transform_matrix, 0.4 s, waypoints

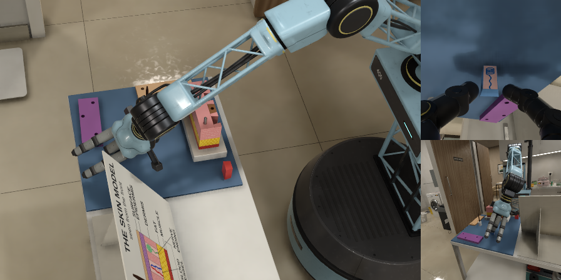R 910 52 879, 18 -42 -89, 94 33 4, 31, tips 0 -28 176, 30 125 157, 0 26 178, -30 125 157. Camera 1026 1064 2237, -19 -58 -79, -97 22 7
matrix: -0.281 0.942 0.184 0.910 0.841 0.335 -0.424 0.052 -0.461 0.036 -0.887 0.879; gripper: 0.031; thumb: 0.000 -0.028 0.176; index: 0.030 0.125 0.157; middle: 0.000 0.026 0.178; ring: -0.030 0.125 0.157

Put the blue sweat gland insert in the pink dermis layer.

matrix: -0.287 0.941 0.180 0.910 0.846 0.337 -0.414 0.052 -0.450 0.034 -0.892 0.877; gripper: 0.006; thumb: 0.000 -0.020 0.176; index: 0.030 0.125 0.156; middle: 0.000 0.018 0.178
